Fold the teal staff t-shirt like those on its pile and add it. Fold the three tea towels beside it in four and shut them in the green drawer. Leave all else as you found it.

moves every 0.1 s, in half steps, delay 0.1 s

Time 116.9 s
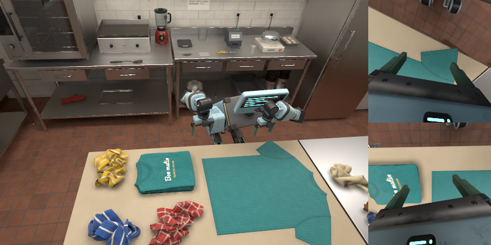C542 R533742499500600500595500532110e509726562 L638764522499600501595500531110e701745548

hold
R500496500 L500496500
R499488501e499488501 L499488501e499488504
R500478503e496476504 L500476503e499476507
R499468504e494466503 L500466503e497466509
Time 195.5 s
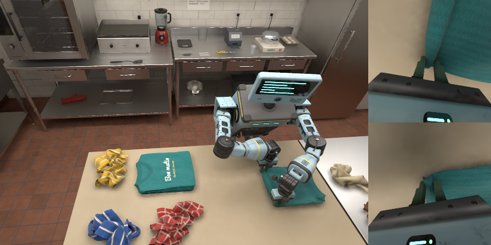C542 R631794465500600500599500511021e558723452 L637794408500600500599500511022e690731464

R503506500 L503508500500500500500
R503506500500500500491 L503506500500500503491
R507506501500500500491 L507508501500500503491
R509506503501500501495 L508508500500500500494
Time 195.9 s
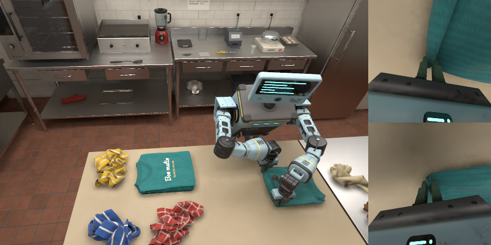C542 R632794465500600500599500511010e558724452 L638794409500600500599500511011e691731463

R506506500501500501495 L506508500501500499495
hold
R500506500500500500500
hold
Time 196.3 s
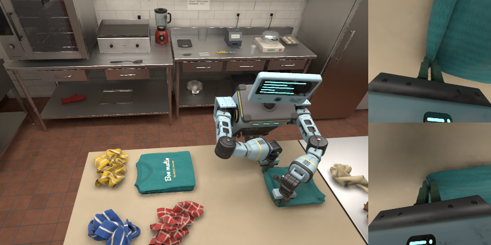C542 R633794465500600500599500511007e559724451 L639794409500600500599500511008e692731463

hold
hold
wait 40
R501494501 L504494498
R501478501 L506476500
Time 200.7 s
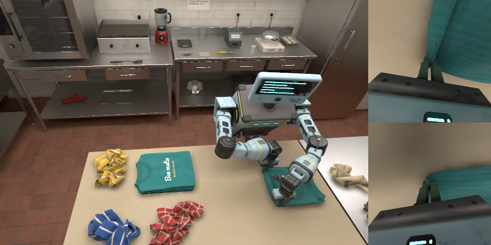C542 R633793465500600500599500511007e559724451 L639794409500600500599500511008e692731463

R503458503 L506454500499502501500
R503442503 L506438500
R503436503 L506432500
R504436501 L504434501
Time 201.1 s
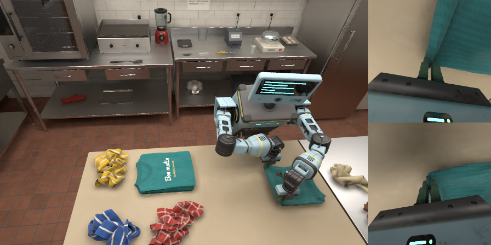C542 R634783465500600500599500511007e559719452 L640783409499600500599501510008e694726464

R504434501e504458510 L506434500
R504434501 L506432500
R504434501 L504432501
R504434501 L504434501
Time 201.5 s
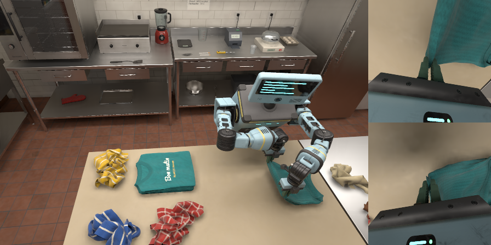C542 R635769465500600500599500511007e559711454 L641768409499600500599501510008e695718465

R506436503 L506434500
R506436503 L506434500
R506434503 L506436500
R507434501 L506436500
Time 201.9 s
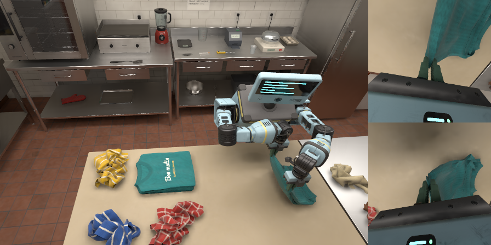C542 R636754466500600500599500511007e560704456 L642753409499600500599501510008e693711466

R507434501499500501500e510462515 L506434500
R504436501e509462517 L506436500
R504448501e507472513 L504450498
R504464501 L503464500
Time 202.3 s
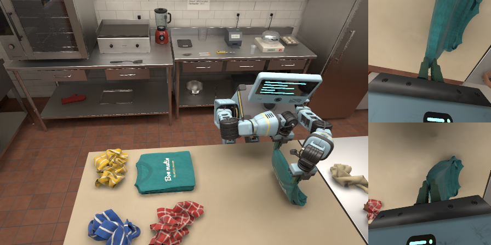C542 R637739466500600500599500511007e562696459 L644739409499600500599501510008e689705468

R503482500 L501482499
hold
hold
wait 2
R500494500 L500492500499500499500
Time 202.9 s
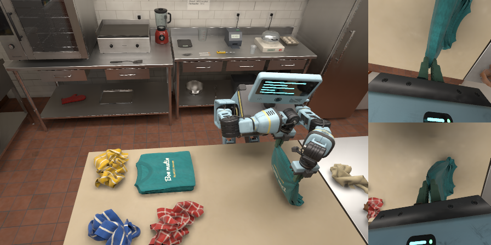C542 R637736466500600500599500511007e563694460 L644736409499600500599501510008e686703470

R499478501e499478504 L500476500e494476506
R500460503e500458508 L500458500e492460509
R501452501e499450510 L499450501e488454510
R500456500e500454508 L500456500e486458509
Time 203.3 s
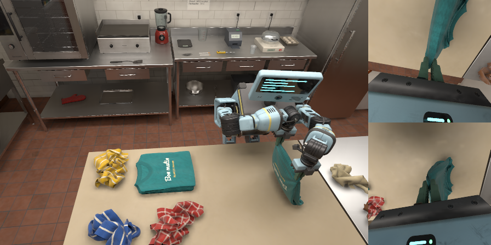C542 R637731466500600500599500511007e563689461 L644730409500600499599500510008e685698471

R499466499e499462507 L501468499e487466507
R499482499e499478504 L500486497e490482504
R500496500 L500500497e496498499
Le501502499
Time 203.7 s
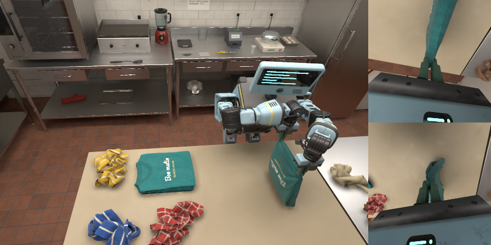C542 R637723466500600500599500511007e562681463 L644723409500600500600500510008e682690472

R500500500
L500498500
hold
hold
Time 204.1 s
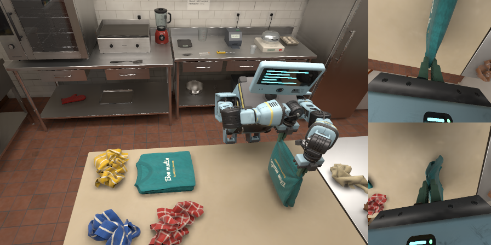C542 R637724466500600500599500511007e562681463 L644724409500600500599500510008e682691472

hold
hold
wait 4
R510498507 L509496505
R520494514 L520494514
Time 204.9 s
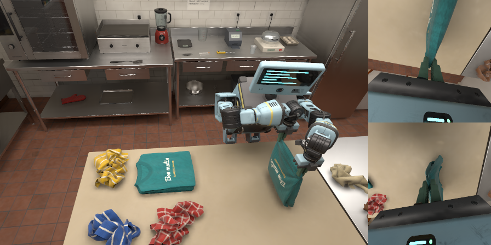C542 R637724466500600500599500511007e562681463 L644724409500600500599500510008e682691472

R532492522 L532492522500498500500
R539490529501502501500 L537490527
R542488531 L539488532
R540490530 L539488532
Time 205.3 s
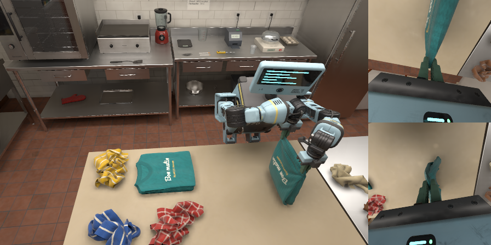C542 R644722470499600500599501511007e569679463 L650722413500600499599500511008e695689472

R533492523 L533490526
R523494516 L523494516
R510496510 L510496507
L503498503
